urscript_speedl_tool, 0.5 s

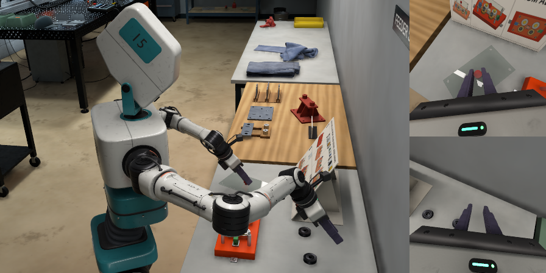R 375 897 1162, 57 82 5, 9 0 -100, 34. L 143 987 1663, 51 83 22, 39 0 -92, 23. Base. Camera 1059, -1 43 90, 100 3 0

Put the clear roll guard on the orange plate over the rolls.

speedl(in_tool([0.000, 0.000, 0.000, 0.00, 0.00, 0.00]), a=5) # right
rq_move(187) # right
speedl(in_tool([0.002, 0.128, -0.145, -0.33, 0.00, 0.50]), a=5) # left
rq_move(255) # left
set_base([0.000, 0.000, 0.000])
